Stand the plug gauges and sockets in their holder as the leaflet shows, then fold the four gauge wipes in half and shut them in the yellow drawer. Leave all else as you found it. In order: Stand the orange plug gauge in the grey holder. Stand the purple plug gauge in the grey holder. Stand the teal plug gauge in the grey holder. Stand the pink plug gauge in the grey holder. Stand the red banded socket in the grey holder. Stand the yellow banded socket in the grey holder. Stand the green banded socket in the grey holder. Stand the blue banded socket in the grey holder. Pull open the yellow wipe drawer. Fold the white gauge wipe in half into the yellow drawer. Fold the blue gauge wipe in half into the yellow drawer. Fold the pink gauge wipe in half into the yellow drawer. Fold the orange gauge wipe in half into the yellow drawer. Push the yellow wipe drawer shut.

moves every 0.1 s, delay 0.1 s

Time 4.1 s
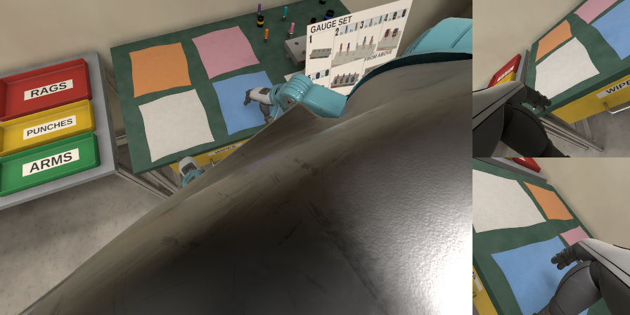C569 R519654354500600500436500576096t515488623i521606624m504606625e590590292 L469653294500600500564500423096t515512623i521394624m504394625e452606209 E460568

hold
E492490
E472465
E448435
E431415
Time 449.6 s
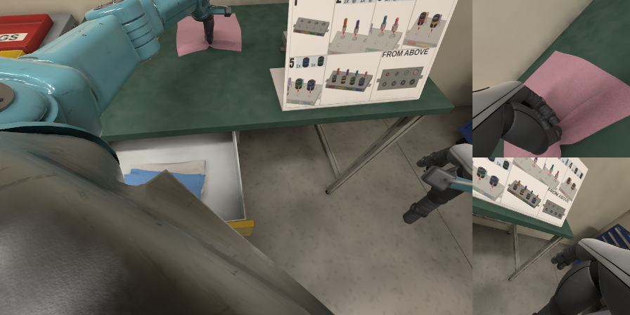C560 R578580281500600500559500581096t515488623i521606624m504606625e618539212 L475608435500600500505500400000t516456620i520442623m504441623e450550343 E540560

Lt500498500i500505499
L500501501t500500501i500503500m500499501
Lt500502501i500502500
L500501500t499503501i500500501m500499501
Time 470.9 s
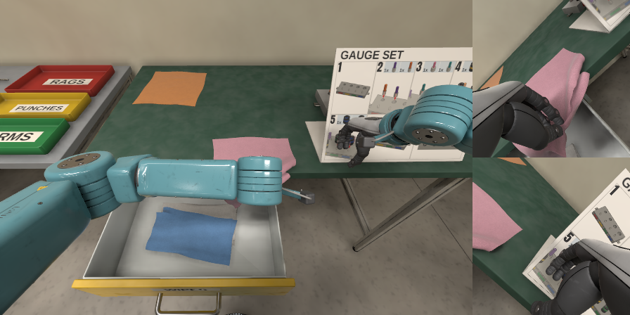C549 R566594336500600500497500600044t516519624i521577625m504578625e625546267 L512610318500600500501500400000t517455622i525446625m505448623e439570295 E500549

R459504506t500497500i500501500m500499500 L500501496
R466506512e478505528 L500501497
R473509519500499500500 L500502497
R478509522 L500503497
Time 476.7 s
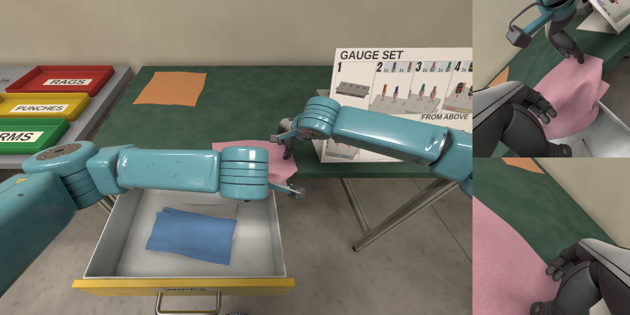C549 R536611357500600500495500600046t515516624i521577625m504577625e598556291 L506603317500600500501500400046t515483624i521423625m504423625e434566297 E500549

hold
L488499509500501500500
L476498518
L469498522500501500500
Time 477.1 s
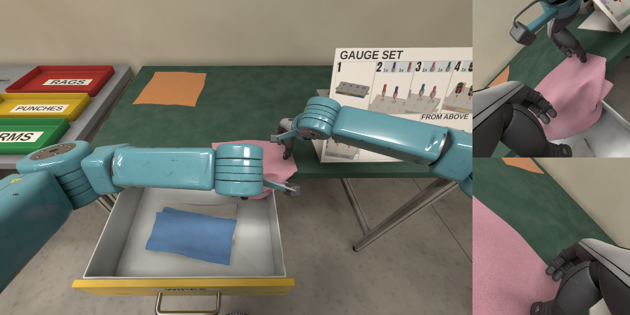C549 R536611357500600501495499600046t515516624i521577625m504577625e598556291 L501603320500600500501500400046t515483624i521423625m504423625e429565297 E500549

L471498522500501500500
L477499527500502500500
L483502533e484492499
L487503536500501500500e490492500
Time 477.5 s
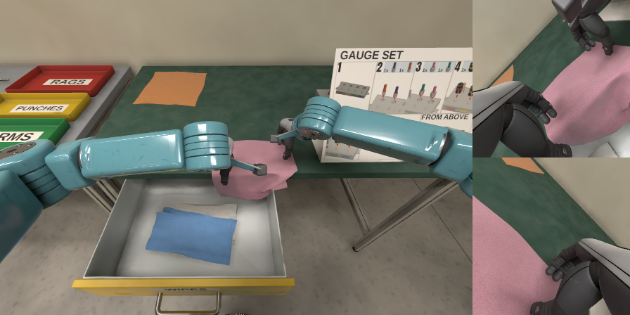C549 R536611357500600501495499600046t515516624i521577625m504577625e599556291 L492603331500600500498500400046t515483624i521423625m504423625e419562295 E500549

L489503536e494494501
L492504534
L496507533
L499507532
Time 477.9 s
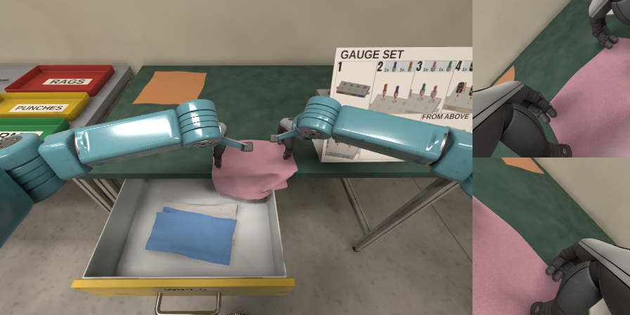C549 R536611356500600501495499600046t515516624i521577625m504577625e599556290 L488604345500600500498500400046t515483624i521423625m504423625e418560296 E500549

Rt500501500m499502501 L499508529
Rt500501500 L499511521
Rt500501501 L500513513
Rm500502501 L501511506
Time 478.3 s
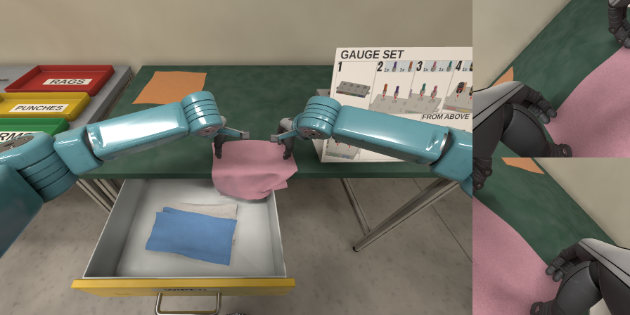C549 R536611356500600501495499600046t515516624i521577625m504577625e599556291 L488608355500600500498500400046t515483624i521423625m504423625e422561296 E500549

L500507502
L499505500
L500504500
L501503500
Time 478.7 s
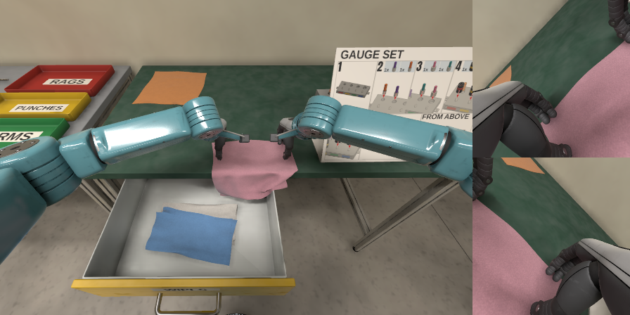C549 R536611356500600500495500600045t515517625i521577625m504577626e599556291 L488611355500600500498500400046t515483624i521423625m504423625e422563296 E500549

Rt500500499
Rt500499499
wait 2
R500503502 L500502502
R500503504 L500502504
R501502505 L500502505t501500500
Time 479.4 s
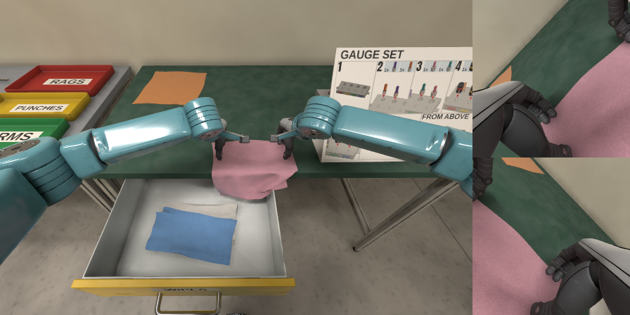C549 R536611357500600501495499600046t515516624i521577625m504576625e598556291 L488611356500600500498500400047t515484624i521423625m504423625e422563296 E500549

R501502505m501504501 L500502506
Lt501498500
Rt501502500m501505501 Lt501496500
R500502502m500506501 Li500499501m500498501
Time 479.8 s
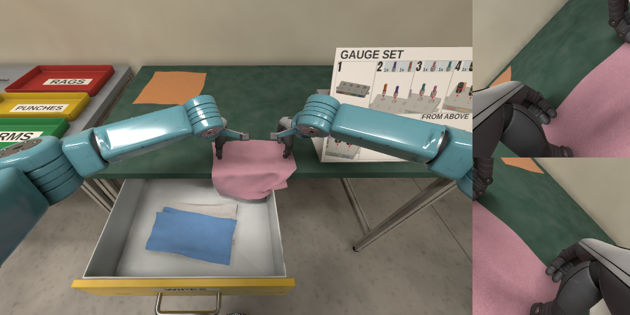C549 R536611358500600500495500600046t515516624i521577625m505576625e598556291 L488611357500600500498500400048t515486624i521423625m504424625e423562297 E500549

Lt501495500
Rm500506501 Lt501495500m501497501
hold
Rt500502501i500498501m500501501 Lt500498500i500501500m500499500
Rt500504500i500498500m500499500 Lt500498500m500501500
Rt500510499i500495500m500497500 L500503502
